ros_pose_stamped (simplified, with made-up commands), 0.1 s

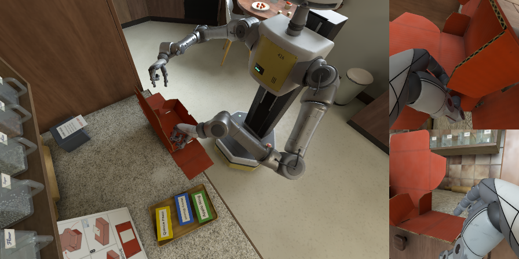R 606 -309 946, 30 69 -66, 85 12 51, 44, tips 12 10 134, 16 92 135, 7 47 80, -11 43 71. L 726 65 950, 65 5 -76, -29 94 -19, 0, tips 19 -45 122, 20 -58 123, 7 -48 68, -11 -47 61. Base. Camera 845 403 1647, -29 -44 -85, -83 55 0
right_pose: {position: {x: 0.6055, y: -0.3087, z: 0.9465}, orientation: {x: -0.525, y: -0.743, z: -0.406, w: 0.087}}
right_gripper: {position: 0.0437}
right_thumb: {thumb_x: 0.0119, thumb_y: 0.0097, thumb_z: 0.1339}
right_index: {index_x: 0.0164, index_y: 0.0919, index_z: 0.1352}
right_middle: {middle_x: 0.0067, middle_y: 0.0473, middle_z: 0.0799}
right_ring: {ring_x: -0.0112, ring_y: 0.0434, ring_z: 0.0712}
left_pose: {position: {x: 0.7255, y: 0.0648, z: 0.9497}, orientation: {x: -0.173, y: 0.922, z: -0.037, w: 0.345}}
left_gripper: {position: 0.0000}
left_thumb: {thumb_x: 0.0187, thumb_y: -0.0445, thumb_z: 0.1220}
left_index: {index_x: 0.0197, index_y: -0.0579, index_z: 0.1230}
left_middle: {middle_x: 0.0072, middle_y: -0.0483, middle_z: 0.0681}
left_ring: {ring_x: -0.0109, ring_y: -0.0469, ring_z: 0.0606}
base: {forward: 0.0000, left: 0.0000, turn_left: 0.000}

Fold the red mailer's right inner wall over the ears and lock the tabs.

right_pose: {position: {x: 0.6051, y: -0.3175, z: 0.9292}, orientation: {x: -0.523, y: -0.736, z: -0.418, w: 0.097}}
right_gripper: {position: 0.0486}
right_thumb: {thumb_x: 0.0114, thumb_y: 0.0057, thumb_z: 0.1339}
right_index: {index_x: 0.0164, index_y: 0.0959, index_z: 0.1352}
right_middle: {middle_x: 0.0067, middle_y: 0.0473, middle_z: 0.0800}
right_ring: {ring_x: -0.0112, ring_y: 0.0438, ring_z: 0.0705}
left_pose: {position: {x: 0.7269, y: 0.0655, z: 0.9462}, orientation: {x: -0.174, y: 0.922, z: -0.037, w: 0.343}}
left_thumb: {thumb_x: 0.0247, thumb_y: -0.0694, thumb_z: 0.1087}
left_index: {index_x: 0.0247, index_y: -0.0351, index_z: 0.1072}
left_ring: {ring_x: -0.0108, ring_y: -0.0468, ring_z: 0.0607}
base: {forward: 0.0001, left: -0.0001, turn_left: 0.000}
